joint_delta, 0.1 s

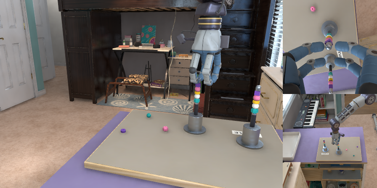R joints 0 69 50 0 61 -45, 950 -4 168, 0 0 -100, 71 70 0, 18, tips 18 -17 131, 18 17 131, -18 17 130, -18 -17 131. Torso joints 551. Base. Camera 631 -570 334, 22 93 -30, 97 -23 0

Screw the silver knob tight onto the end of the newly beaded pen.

R494508483501508201501t500500500i500500500m500500500r500500500 B500500500
